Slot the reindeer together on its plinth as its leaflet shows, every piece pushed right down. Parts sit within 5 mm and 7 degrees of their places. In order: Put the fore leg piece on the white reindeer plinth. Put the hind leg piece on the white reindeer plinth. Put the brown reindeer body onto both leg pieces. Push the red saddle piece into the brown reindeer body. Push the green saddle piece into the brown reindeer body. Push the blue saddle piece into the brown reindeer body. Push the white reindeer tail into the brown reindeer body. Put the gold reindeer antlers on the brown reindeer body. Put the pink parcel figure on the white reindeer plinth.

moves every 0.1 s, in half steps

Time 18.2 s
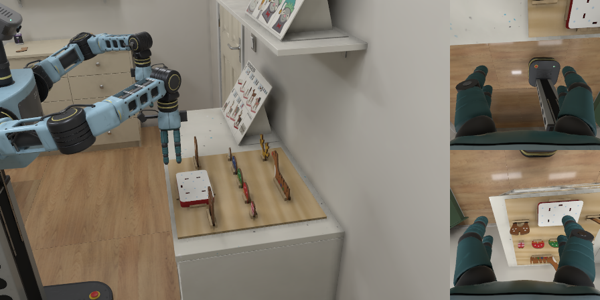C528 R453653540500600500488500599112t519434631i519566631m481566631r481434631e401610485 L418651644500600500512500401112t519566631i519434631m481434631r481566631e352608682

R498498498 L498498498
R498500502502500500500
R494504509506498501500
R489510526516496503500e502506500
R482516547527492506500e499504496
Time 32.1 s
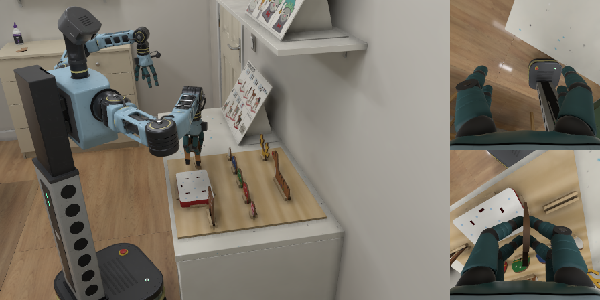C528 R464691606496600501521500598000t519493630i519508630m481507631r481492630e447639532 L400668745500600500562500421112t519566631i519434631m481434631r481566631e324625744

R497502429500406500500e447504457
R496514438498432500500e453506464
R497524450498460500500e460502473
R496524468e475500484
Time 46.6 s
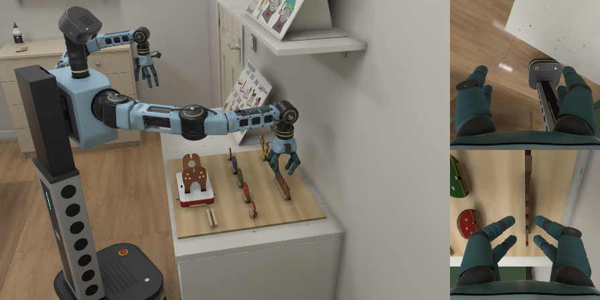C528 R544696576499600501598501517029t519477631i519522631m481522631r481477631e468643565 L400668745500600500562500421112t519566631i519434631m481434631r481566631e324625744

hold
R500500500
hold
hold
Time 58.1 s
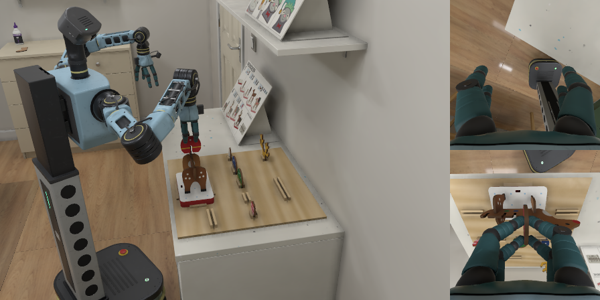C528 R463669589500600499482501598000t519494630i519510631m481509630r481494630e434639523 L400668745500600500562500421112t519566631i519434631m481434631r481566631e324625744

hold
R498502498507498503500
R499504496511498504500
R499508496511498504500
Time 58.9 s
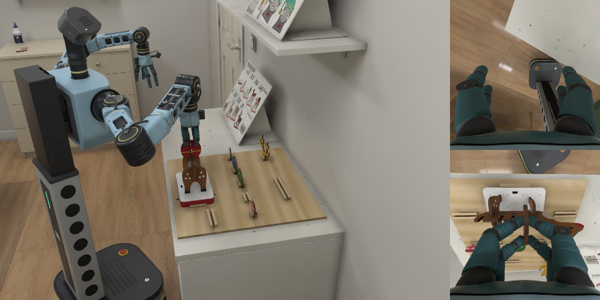C528 R463674588498600505481495598000t519494630i519510631m481509630r481494630e430640521 L400668745500600500562500421112t519566631i519434631m481434631r481566631e324625744

R498544498
R496542499
R496538499
R498528500
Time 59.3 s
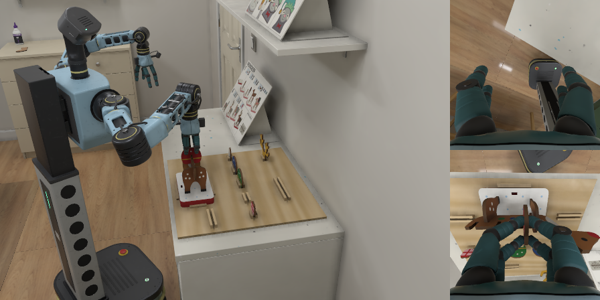C528 R463681588498600505481495598000t519494630i519510631m481509630r481494630e427640520 L400668745500600500562500421112t519566631i519434631m481434631r481566631e324625744

R498522500
hold
hold
R498500498
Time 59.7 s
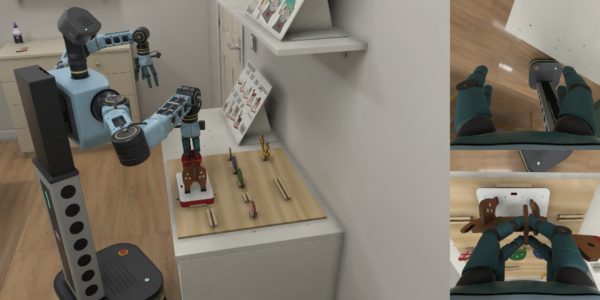C528 R463683588498600505481495598000t519494630i519510631m481509630r481494630e427639520 L400668745500600500562500421112t519566631i519434631m481434631r481566631e324625744

Re504506501
hold
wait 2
Rt500523486i500463473
Rt500512494i500479489m500481490r500518490
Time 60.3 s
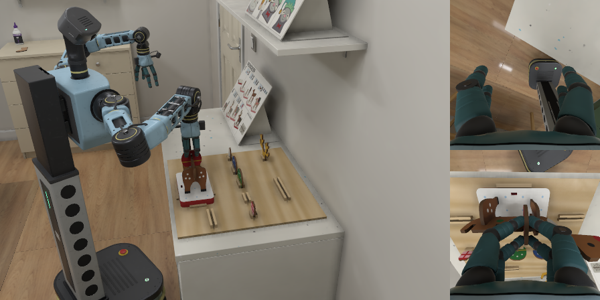C528 R463683588498600505481495598000t519494630i519510631m481509630r481494630e427640520 L400668745500600500562500421112t519566631i519434631m481434631r481566631e324625744

R498502498t500501500i500501500m500501500r500501500
Rt500498500i500502500m500502500r500498500
Rt500496500i500504500m500504500r500496500
R498500500t500488500i500509500m500510500r500489500
R500496500t500486500i500511499m500512500r500487500
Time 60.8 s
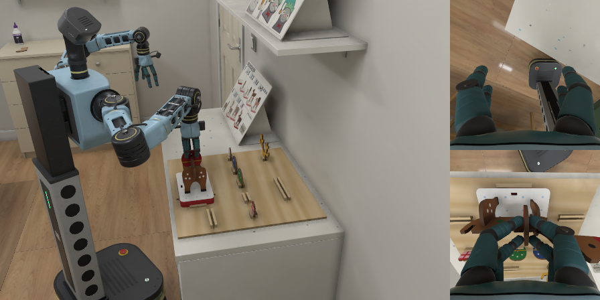C528 R463684588498600505481495598010t519489631i519515631m481514630r481489630e427640520 L400668745500600500562500421112t519566631i519434631m481434631r481566631e324625744

R498480500t500490500i500506500m500507501r500491501
R498452498t500496500m500502501
R502418500500502500500
R512390500500508500500m500499500
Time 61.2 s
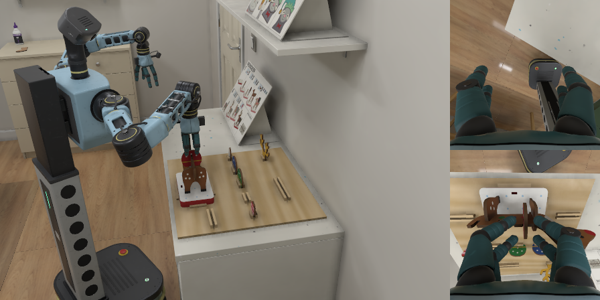C528 R463677588498600505481495598026t519479631i519521631m481521631r481480631e428640520 L400668745500600500562500421112t519566631i519434631m481434631r481566631e324625744

R537398501498530500500
R568434504498562502500
R593482505496588503500
R603522505496604503500
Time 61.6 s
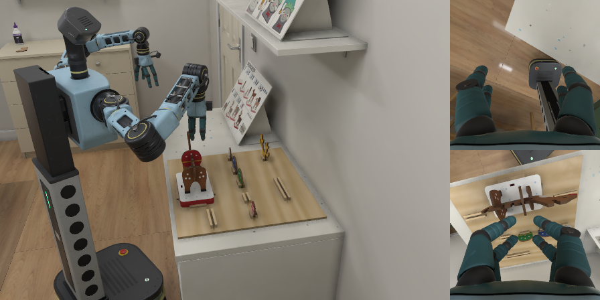C528 R472664589498600505509495599026t519479631i519521631m481521631r481480631e438638525 L400668745500600500562500421112t519566631i519434631m481434631r481566631e324625744

R600550504496610501500
R592568503496612499500
R584580503496612499500
R580586503496612499500
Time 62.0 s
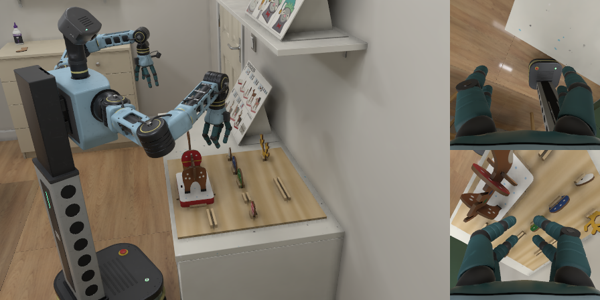C528 R488674590499600503566499575026t519479631i519521631m481521631r481480631e444638529 L400668745500600500562500421112t519566631i519434631m481434631r481566631e324625744

R578592504496608499500
R576594504496600499500
R572592503496578499500
R561586501497548496500
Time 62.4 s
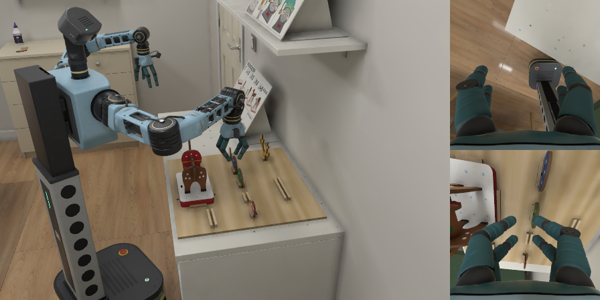C528 R501689591498600500596501527026t519479631i519521631m481521631r481480631e450640534 L400668745500600500562500421112t519566631i519434631m481434631r481566631e324625744

R545568500
R524540498
hold
R502504498
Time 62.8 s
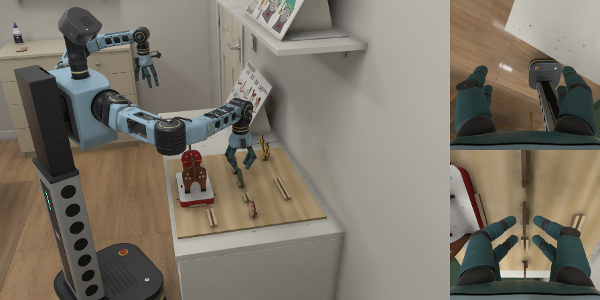C528 R507698590500600500598500518026t519479631i519521631m481521631r481480631e452641537 L400668745500600500562500421112t519566631i519434631m481434631r481566631e324625744

hold
R498500500500500500500
hold
R498502500t500504500i500494500m500495500r500505500
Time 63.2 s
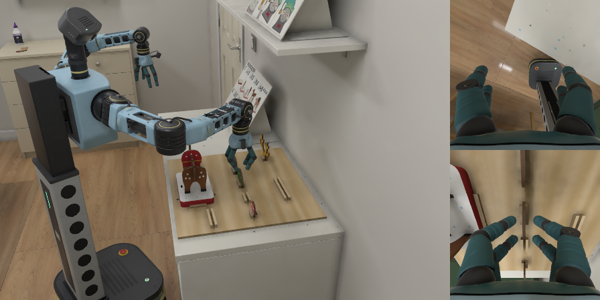C528 R507698591500600500598500518025t519479631i519521631m481521631r481480631e453641537 L400668745500600500562500421112t519566631i519434631m481434631r481566631e324625744

R496514499
R496528499t500505500m500495500r500506500
R494538499500502500500t500505500i500494500m500495500r500506500
R496540499t500504500i500494500m500495500r500506500
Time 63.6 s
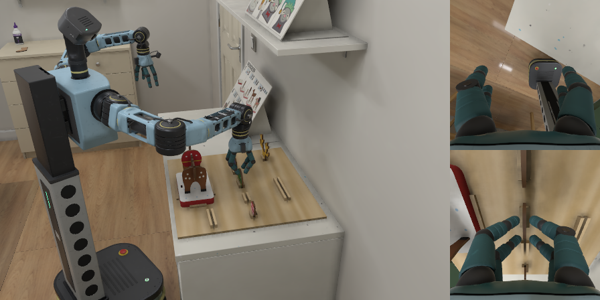C528 R507703590500600500598500518012t519485631i519514631m481514631r481487631e453642537 L400668745500600500562500421112t519566631i519434631m481434631r481566631e324625744

R496528499t500505500i500494500m500495500r500506500
R498514498t500505500i500494500m500495500r500506500
Rt500505500i500494500m500495500r500506500
Rt500505500i500499500m500495500r500501500
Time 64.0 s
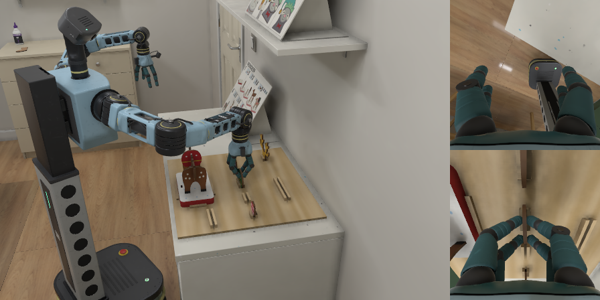C528 R507706590500600500599500517003t519490631i519509632m481510632r481491632e453642537 L400668745500600500562500421112t519566631i519434631m481434631r481566631e324625744

Rt500508496i500485493m500486494r500515493
Rt500517490i500472482m500473483r500528482
Rt500523485i500463472m500464473r500537472
R498494500m500466474
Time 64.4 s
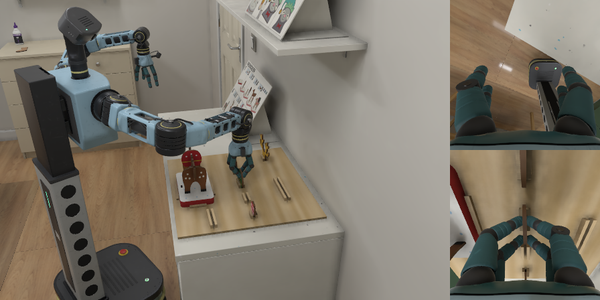C528 R507706590500600500598500517000t519492630i519507631m481508631r481493631e453642537 L400668745500600500562500421112t519566631i519434631m481434631r481566631e324625744

R496470501
R496442501500496500500i500465474
R494410499500478500500
R489390496500454500500
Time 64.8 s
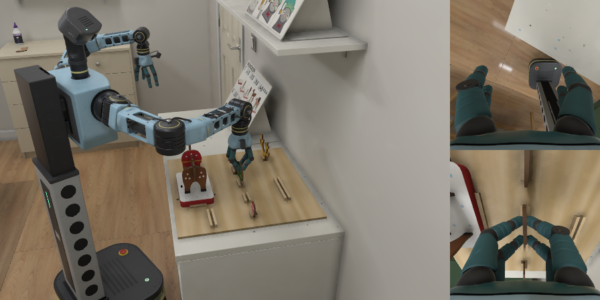C528 R507696590500600500597500524000t519492630i519507631m481508631r481493631e452641537 L400668745500600500562500421112t519566631i519434631m481434631r481566631e324625744

R478382492500430500500
R463384487500412500500
R444394482500400500500
R427406477500396500500
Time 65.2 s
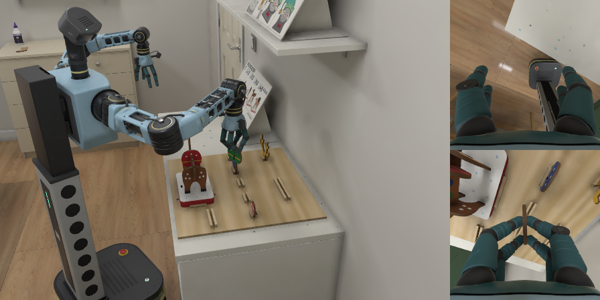C528 R500677588501600501574499567000t519492630i519507631m481508631r481493631e449639534 L400668745500600500562500421112t519566631i519434631m481434631r481566631e324625744

R413418471498394500500
R405428469498394502500
R398440466498394502500e450498462
R391454463498396502500
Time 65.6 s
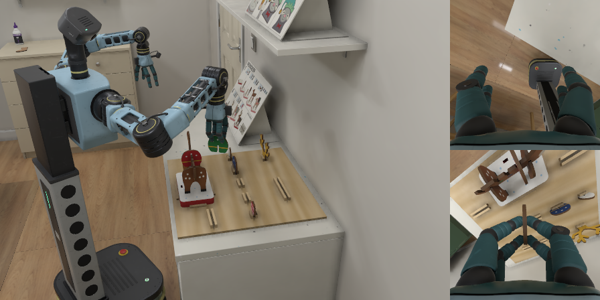C528 R485666583501600500523499597000t519492630i519507631m481508631r481493631e441637527 L400668745500600500562500421112t519566631i519434631m481434631r481566631e324625744

R385472460498410502500
R383490461498428502500e406486456
R405518469499454504500e405476461
R433538480e421480470
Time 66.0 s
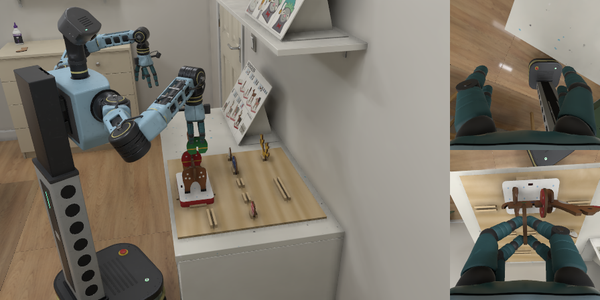C528 R468665577501600500484500599000t519492630i519507631m481508631r481493631e426636520 L399667745500600500562500421112t519566631i519434631m481434631r481566631e324625744

R466536490
R485522497500498502500t500521487i500465473
hold
hold
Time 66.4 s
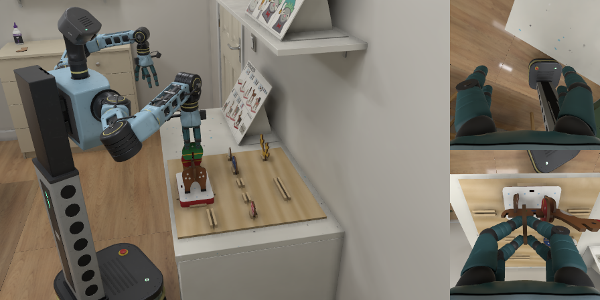C528 R465669577500600500482500598000t519492630i519507631m481508631r481493631e421634518 L400668745500600500562500421112t519566631i519434631m481434631r481566631e324625744

hold
hold
hold
R498502498502502500500
R497504496504504499500
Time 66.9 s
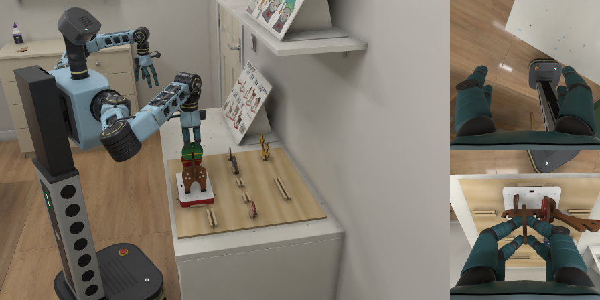C528 R465669577500600500483500598000t519492630i519507631m481508631r481493631e420634518 L400668745500600500562500421112t519566631i519434631m481434631r481566631e324625744

R497508496504504499500
R498514498
R498524498
R498534498
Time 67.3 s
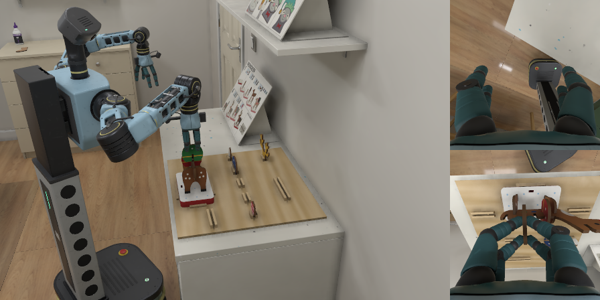C528 R465671576500600502484498599000t519492630i519507631m481508631r481493631e418634517 L400668745500600500562500421112t519566631i519434631m481434631r481566631e324625744

R498540498
R498544500
R498542500
R498538498
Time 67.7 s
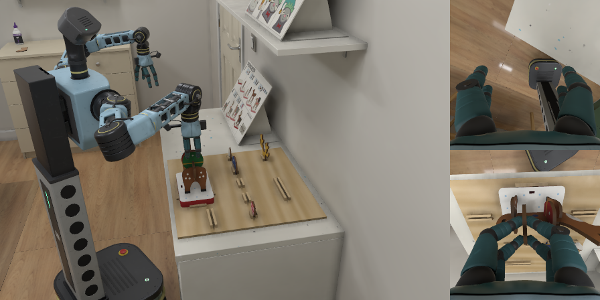C528 R465679576500600502484498599000t519492630i519507631m481508631r481493631e417634517 L400668745500600500562500421112t519566631i519434631m481434631r481566631e324625744

R496528499
R498520498
R498512500
Rt500521488i500465474m500466474
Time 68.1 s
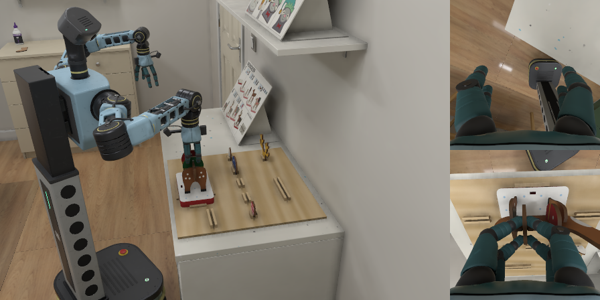C528 R465683576500600502484498599000t519492630i519507631m481508631r481493631e416633517 L400668745500600500562500421112t519566631i519434631m481434631r481566631e324625744

hold
hold
R498502498t500511495i500480489m500481489r500520489
Rt500500499i500500499m500501500r500501500
Rt500498500i500502500m500502500r500498500
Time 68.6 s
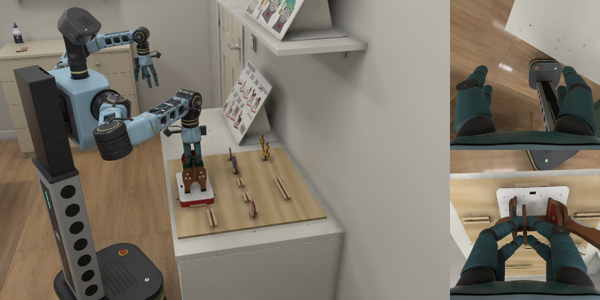C528 R465683576500600502484498599001t519491630i519508631m481509631r481492631e416633517 L400668745500600500562500421112t519566631i519434631m481434631r481566631e324625744

R498500500t500496500i500504500m500503500r500496500
Rt500490501i500511500m500510500r500488500
R498492498t500488501i500512500m500511500r500486499
R498468498t500493501i500509500m500508500r500491500
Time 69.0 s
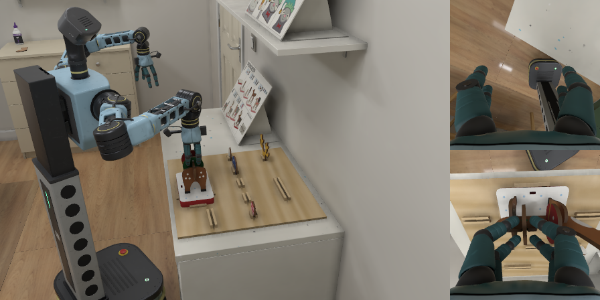C528 R465683576500600502484498599019t519482631i519517631m481517631r481483631e416633517 L400668745500600500562500421112t519566631i519434631m481434631r481566631e324625744

R500440500502502500500i500504500m500503500r500497500
R510414512500510500500
R526404528500524500500e573504519
R548430550500550500500e607506537
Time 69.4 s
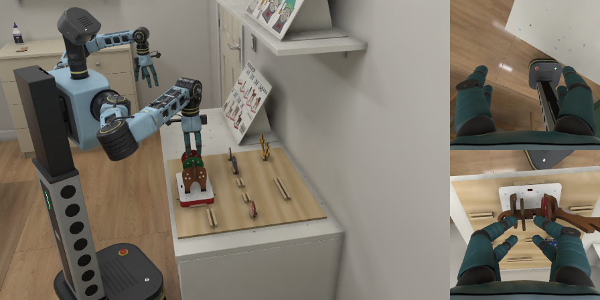C528 R466671578500600502489498599026t519479631i519521631m481521631r481479631e421633518 L399667745500600500562500421112t519566631i519434631m481434631r481566631e324625744

R568470571500576500500
R581510583500594502500
R581536585500604502500
R576556581500606500500
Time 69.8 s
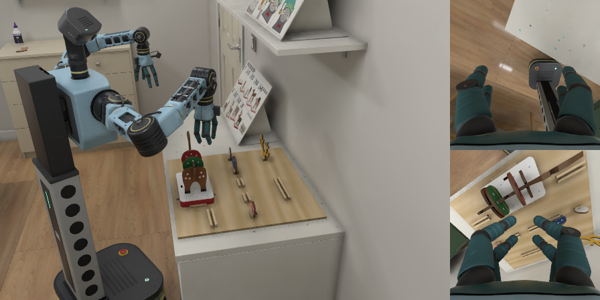C528 R479669590500600501536499593026t519479631i519521631m481521631r481479631e440635527 L400668745500600500562500421112t519566631i519434631m481434631r481566631e324625744

R571570576500606498500
R569578573500606498500
R566584571500606498500
R566586569500600498500
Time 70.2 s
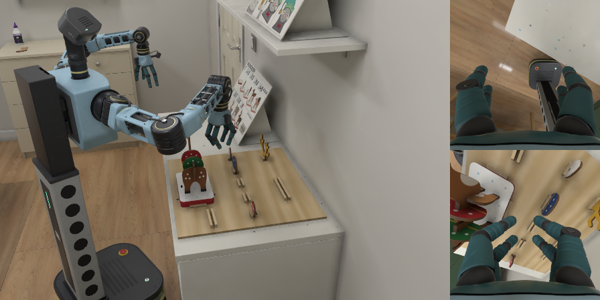C528 R491681602499600500583500556026t519479631i519521631m481521631r481479631e453640537 L400668745500600500562500421112t519566631i519434631m481434631r481566631e324625744

R563586567500590498500
R556580561502562498500e542530561
R546568550
R531544533
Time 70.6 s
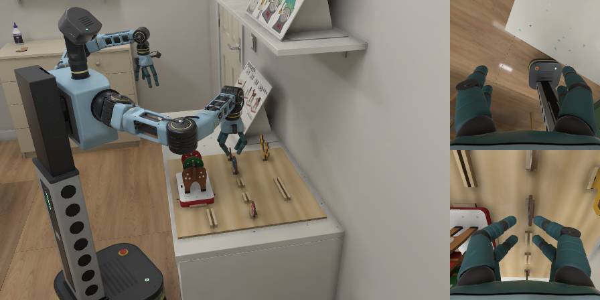C528 R501695613499600500598501518026t519479631i519521631m481521631r481480631e461646548 L400668745500600500562500421112t519566631i519434631m481434631r481566631e324625744

hold
hold
hold
hold
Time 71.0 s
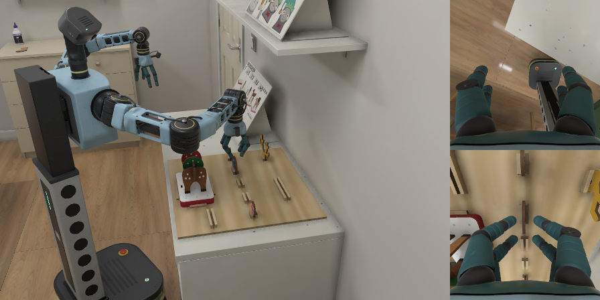C528 R503698615500600500598500517026t519479631i519521631m481521631r481480631e462647550 L400668745500600500562500421112t519566631i519434631m481434631r481566631e324625744

hold
R496514501t500505500i500495500m500495500r500505500
R494528499498500500500
R494538499t500505500i500495500m500495500r500505500
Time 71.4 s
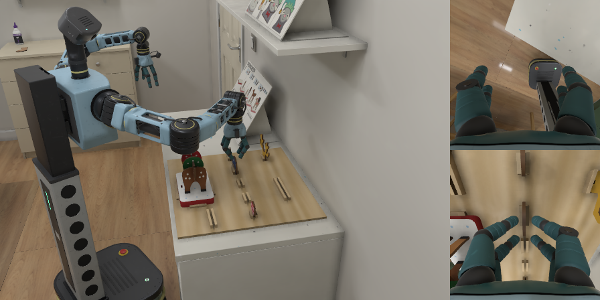C528 R503700615500600500598500518018t519483631i519517631m481517631r481483631e462647550 L400668745500600500562500421112t519566631i519434631m481434631r481566631e324625744

R496538499t500505500i500495500m500495500r500505500
R498526500t500505500i500495500m500495500r500505500
Rt500505500i500495500m500495500r500505500
Rt500505500i500495500m500495500r500505500
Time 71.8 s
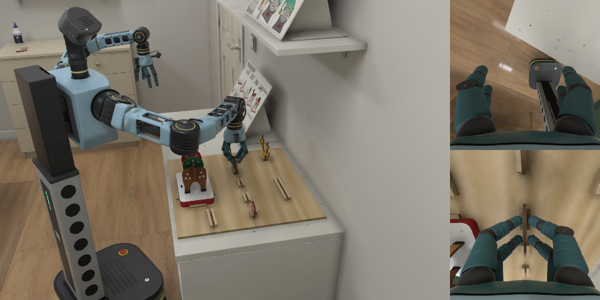C528 R503705615500600499598500517006t519489631i519512631m481511631r481489631e462649550 L400668745500600500562500421112t519566631i519434631m481434631r481566631e324625744

Rt500505500i500495500m500495500r500505500
Rt500505500i500495500m500495500r500505500
Rt500505498i500492497m500492497r500508497
Rt500514492i500478488m500478488r500522488
R498496498t500522486i500467477m500467477r500533477
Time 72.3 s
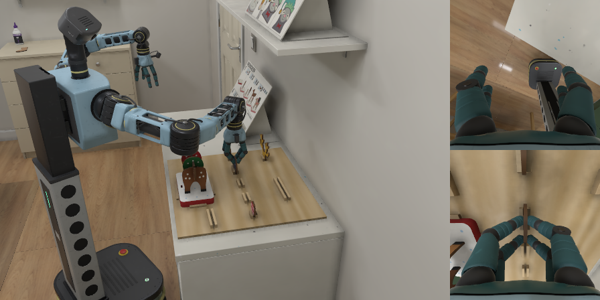C528 R503705615500600499598500517000t519493631i519509631m481508631r481492631e462649550 L400668745500600500562500421112t519566631i519434631m481434631r481566631e324625744

R498472498t500523484i500464473m500464473r500535473
R498440498500496500500t500523486i500465474m500465474r500534474
R495406497500478500500t500522486
R488384492500454500500i500466475r500534475
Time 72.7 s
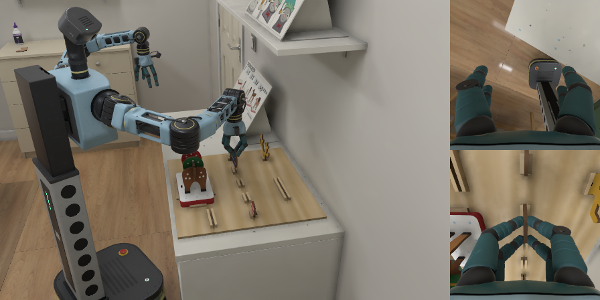C528 R502695615500600500597500524000t519493630i519508631m481508631r481493631e462647550 L400668745500600500562500421112t519566631i519434631m481434631r481566631e324625744

R476376480500428500500
R459380467500410500500
R442392452498398500500
R428406440498394500500
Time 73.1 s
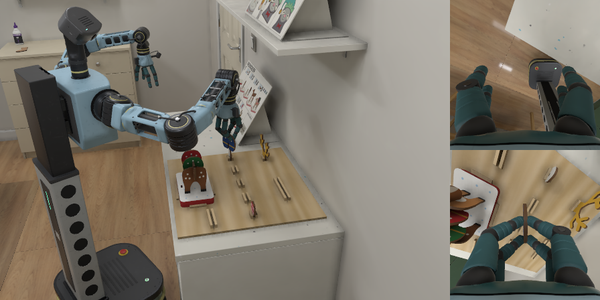C528 R496675609501600500574499568000t519493630i519508631m481508631r481493631e460642546 L400668745500600500562500421112t519566631i519434631m481434631r481566631e324625744

R418420432498394500500
R411432427498394502500
R406446422498394502500
R401460419496396503500
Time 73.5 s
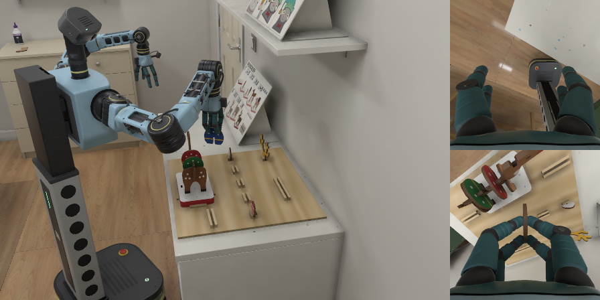C528 R481664597502600501522499598000t519493630i519508631m481508631r481493631e450638535 L400668745500600500562500421112t519566631i519434631m481434631r481566631e324625744

R396476414496410503500e403482425
R397492416496430503500e389488427
R416518432499458504500e398494444
R443538454499478504500e417498459
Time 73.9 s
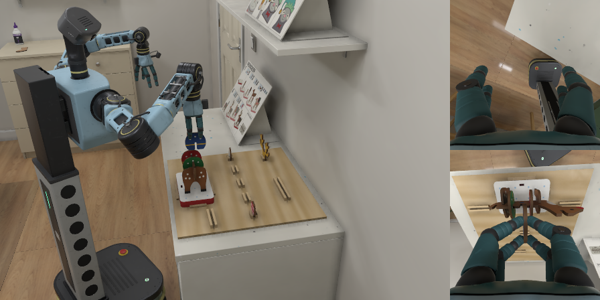C528 R466664585502600500484500599000t519493630i519508631m481508631r481493631e433635522 L399667745500600500562500421112t519566631i519434631m481434631r481566631e324625744

R469538477
hold
hold
hold
